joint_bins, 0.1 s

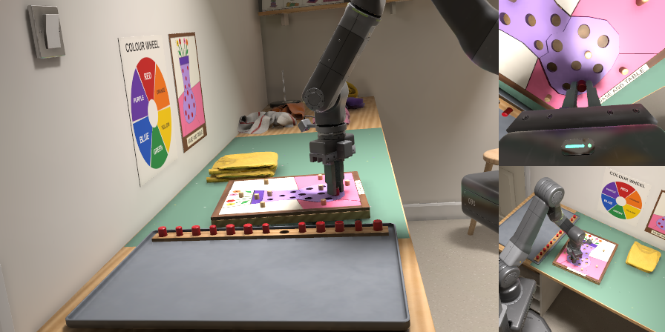R joints 33 47 100 0 33 21, 388 -294 45, 0 0 -100, -81 -58 0, 17. Torso joints 430. Base. Camera 733 960 420, -11 -97 -23, -98 14 -10

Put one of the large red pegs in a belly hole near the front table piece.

128 128 128 128 128 128 74 128 128 128 128
